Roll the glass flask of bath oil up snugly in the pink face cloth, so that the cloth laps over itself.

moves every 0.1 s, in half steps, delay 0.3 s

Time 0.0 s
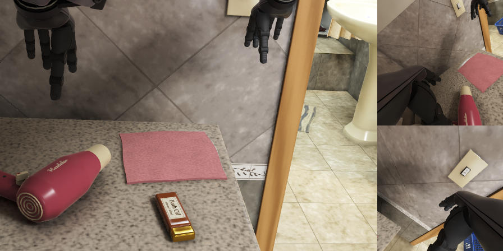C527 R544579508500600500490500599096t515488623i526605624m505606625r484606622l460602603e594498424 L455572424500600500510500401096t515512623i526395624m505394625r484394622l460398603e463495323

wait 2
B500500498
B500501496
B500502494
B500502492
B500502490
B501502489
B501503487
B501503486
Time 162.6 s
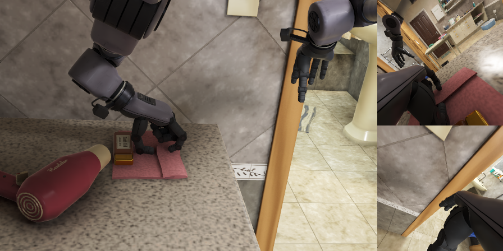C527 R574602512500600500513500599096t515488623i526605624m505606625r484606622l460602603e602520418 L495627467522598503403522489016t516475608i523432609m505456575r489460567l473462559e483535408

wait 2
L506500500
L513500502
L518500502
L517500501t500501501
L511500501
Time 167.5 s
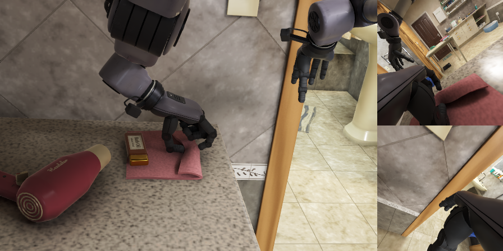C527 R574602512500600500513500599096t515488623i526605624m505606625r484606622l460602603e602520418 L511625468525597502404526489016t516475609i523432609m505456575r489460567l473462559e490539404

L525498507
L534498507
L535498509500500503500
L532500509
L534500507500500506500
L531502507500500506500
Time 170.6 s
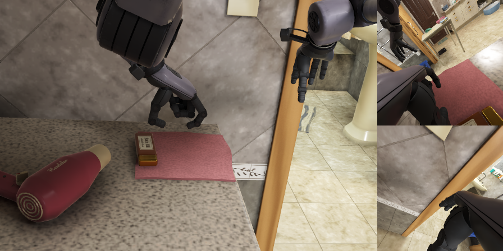C527 R574602512500600500513500599096t515488623i526605624m505606625r484606622l460602603e602520418 L500615473500600499402500478030t516484610i524423611m505456575r489460567l473462559e486540397

L466498496
L489500497
hold
hold
L498522486501496501500
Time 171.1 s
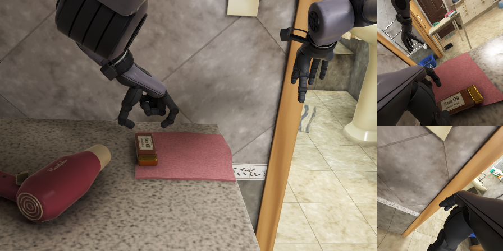C527 R574602512500600500513500599096t515488623i526605624m505606625r484606622l460602603e603520418 L486614471500600499406500467035t516488613i524419614m505456575r489460567l473462559e476537393

L497544473500494500500
L500552473500496500500
L501542489
L499532499
L493526498
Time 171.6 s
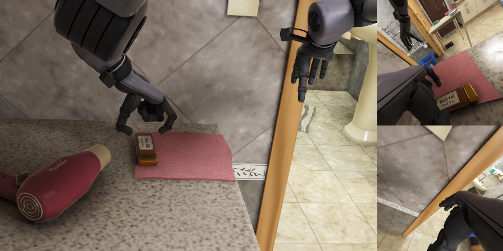C527 R574602512500600500513500599096t515488623i526605624m505606625r484606622l460602603e602520418 L486620468500600499407500464035t516488613i524419614m505456575r489460567l473462559e477538391

L486516499
L479506498
L476500498
L475500496
L473500497i500501500
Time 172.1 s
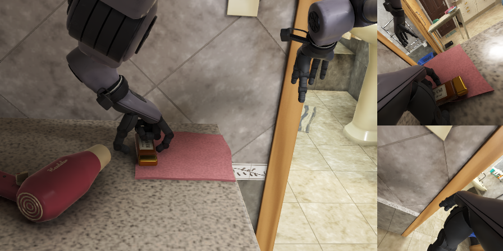C527 R574602512500600500513500599096t515488623i526605624m505606625r484606622l460602603e603520418 L484627467500600500407500464035t516488613i524419614m505456575r489460567l473462559e479538395

L473500497
Li500502500
hold
hold
hold
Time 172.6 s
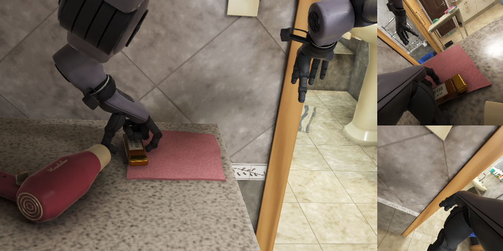C527 R574602512500600500513500599096t515488623i526605624m505606625r484606622l460602603e603520418 L478627466500600500407500464035t516488613i524419614m505456575r489460567l473462559e476536396

L508500500500490500500t500499498i500502498
L520498501500482500500t500495496i500505496
L517498501500484500500
L508500500t500496498i500504498
Lt500497499i500504499
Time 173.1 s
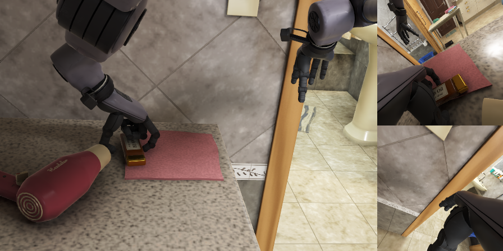C527 R574602512500600500513500599096t515488623i526605624m505606625r484606622l460602603e602520418 L478627466500600500407500462034t516487612i524421613m505456575r489460567l473462559e476537395

Li500505500
Li500505500
Li500505500
L501496501t500496499i500503499m500500499r500500499
L508484500t501489497i500508496m500500497r500500497l500500498
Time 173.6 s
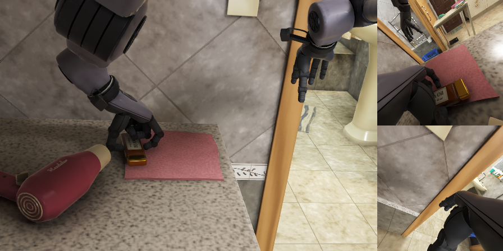C527 R574602512500600500513500599096t515488623i526605624m505606625r484606622l460602603e602520418 L480627466500600500410500456024t516482609i523428609m505456575r489460567l473462559e476538392

L520470501500502500500t501483495i499513493
L537474504500508500500t502483495i499515493m500500497r500500497l500500497
L549484506500512500500t502482495i499516493m500500497r500500497
L556492508500514500500m500500497r500500497l500500498
L555494507500514500500m500500497r500500497l500500498
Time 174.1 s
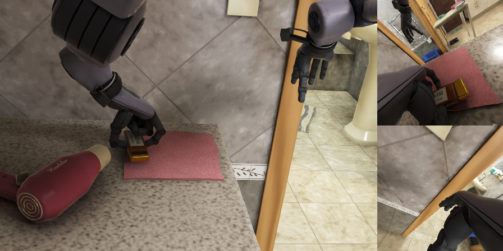C527 R574602512500600500513500599096t515488623i526605624m505606625r484606622l460602603e602520418 L482624466500600500410500456021t515480608i523430609m505456572r489460564l473462557e476538390

L552496507500514500500m500500497r500500497l500500498
L546496506499512499500
L530496503m500500497r500499497l500499498
L510498502500502500500
Lm500500497l500499498
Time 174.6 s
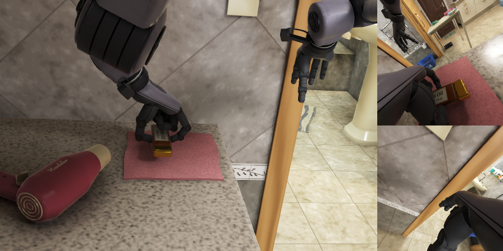C527 R574602512500600500513500599096t515488623i526605624m505606625r484606622l460602603e602520418 L496621468500600500406500467021t514479608i523430610m505456568r489460559l473462554e483541390

L500500500m500499498r500498499l500499499
L500500500
L499504499
L499508499500498500500
L499510499
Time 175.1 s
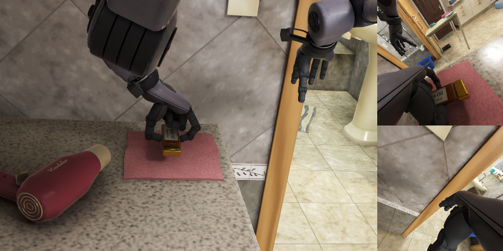C527 R574602512500600500513500599096t515488623i526605624m505606625r484606622l460602603e602520418 L500621469500600500405500470021t514479608i523430610m505456563r488458556l472461551e486542391

L499512499
L499512499
L499510499
L499510499
L500510500
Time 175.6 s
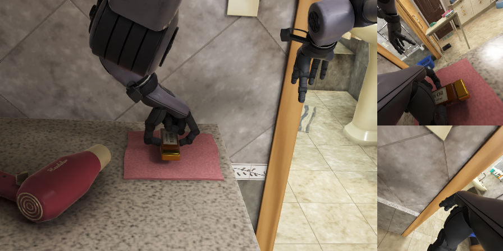C527 R574602512500600500513500599096t515488623i526605624m505606625r484606622l460602603e603520418 L499624468500600500405500469021t514479608i523430610m505455563r488457556l472461551e486542392

L500512500
L500512500
hold
hold
hold
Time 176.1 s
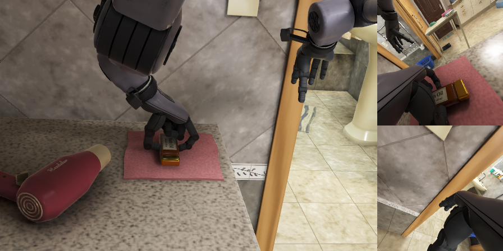C527 R574602512500600500513500599096t515488623i526605624m505606625r484606622l460602603e603520418 L499627468500600500405500469021t514479608i523430610m505455563r488457556l472461551e487542393

Lt503487496i499513494l500499499
Lt501495499i500505498l500499500
L500502500t500501500i500500501l500501500
Li500499500l500501501
Lt500501500i500499500
Lt500501500
Lt500503500i500497500
Lt500506501i500494500m500501503r500501503l500501502
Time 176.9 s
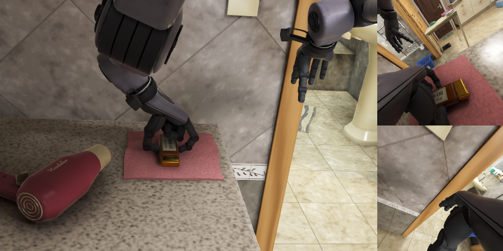C527 R574602512500600500513500599096t515488623i526605624m505606625r484606622l460602603e602520418 L499627468500600500405500469023t515480608i523428610m505455563r488457556l472461552e488542394

Lt501506501m500501507r500502506l500501504
Lt501501500i500498500m500502507r500503507l500501505
Lm500500506r500501505l500501505
Lm500500504r500500504
Lm500499503l500500502
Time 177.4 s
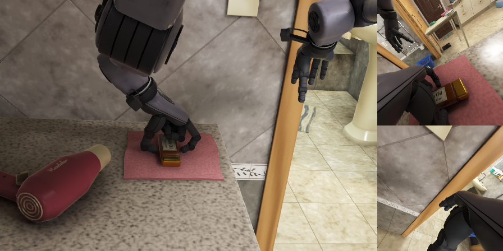C527 R574602512500600500513500599096t515488623i526605624m505606625r484606622l460602603e602520418 L499627468500600500405500469032t515486609i524423610m505457568r488459560l473462555e488542394

Lr500500502
L500496500
L503478500m500500501
L504460502500502500500
L508464503500512500500
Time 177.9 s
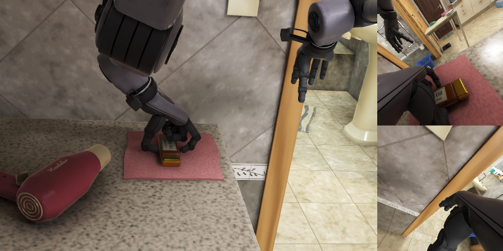C527 R574602512500600500513500599096t515488623i526605624m505606625r484606622l460602603e602520418 L499627468500600500405500469030t515485609i524423610m505456574r489460566l473462559e488542394

L513480505500524500500
L520488507500530500500
L521492505500528500500
L513496502500518500500
hold
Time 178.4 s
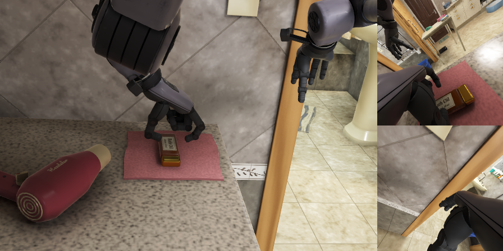C527 R574602512500600500513500599096t515488623i526605624m505606625r484606622l460602603e602520418 L501620469500600500402500480030t515485609i524423610m505456574r489460566l473462559e487542393

L500500500
hold
L504500502t500499500i500501500
L524502505t500496500i500504500
L549504509i499505500
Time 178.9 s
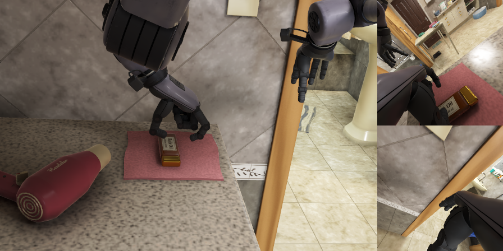C527 R574602512500600500513500599096t515488623i526605624m505606625r484606622l460602603e602520418 L503619469500600500400500490030t515485609i524423610m505456574r489460566l473462559e490541397

L567506512t500496500i499505500
L572506513t500495500i500505500
L567506512
L556504511t500497500
L534504504t500501499i500502499
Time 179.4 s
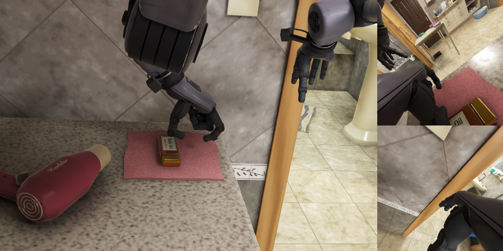C527 R574602512500600500513500599096t515488623i526605624m505606625r484606622l460602603e602520418 L516621472500600500400500490021t515479609i523430610m505456574r489460566l473462559e499543399

Lt500497498i499506497m500500498r500500498l500500499
Lt500499500i500499500m500500499r500501500l500500501
Lt500499500i500501500r500500501l500500501
L499502499500500503500i500497502m500500501r500500501
L488510490498500515500
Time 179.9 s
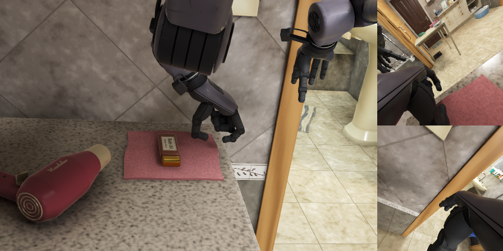C527 R574602512500600500513500599096t515488623i526605624m505606625r484606622l460602603e602520418 L523621473500600500400500490015t516475608i523435608m505456573r489460565l473462559e504544400

L480520481497500527500
L480528484499500525500t500500501i500499500
L486528497499500517500
L491518519500500508500
L496508534
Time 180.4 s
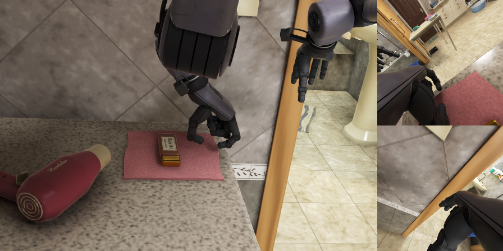C527 R574602512500600500513500599096t515488623i526605624m505606625r484606622l460602603e602520418 L520625470486599499401486490017t515476608i523432610m505456574r489460566l473462560e507544398

L497502541
L495500542
L497500544
L498498542
L501490531500500494500
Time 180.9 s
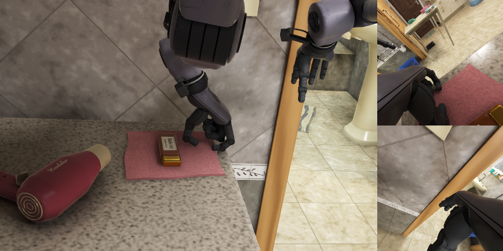C527 R574602512500600500513500599096t515488623i526605624m505606625r484606622l460602603e602520418 L518627478483598498402483491017t515476609i523432609m505456574r489460566l473462560e509541408

L505480514501500489500
L512478484502500485500
L519482456502500482500
L521490440502500482500
L519494447502500485500
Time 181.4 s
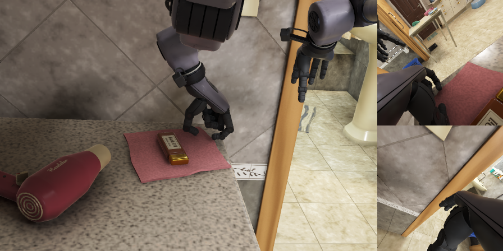C527 R574602512500600500513500599096t515488623i526605624m505606625r484606622l460602603e603520418 L519624484489599499401489490017t515476609i523431610m505456574r489460566l473462560e508538413

L513496467499500490500
hold
hold
L500500500
L500502503500498500500
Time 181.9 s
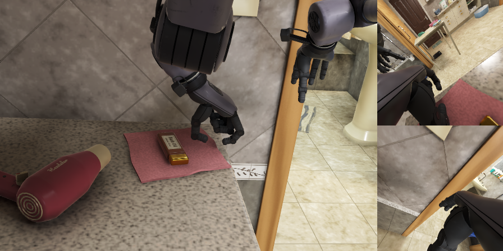C527 R574602512500600500513500599096t515488623i526605624m505606625r484606622l460602603e603520418 L523622473500600500400500490017t515476609i523431610m505456574r489460566l473462560e505543400

L496508520500488503500
L493514539498476507500
L491516549498470510500
L492518545499470511500
L496524531500478508500
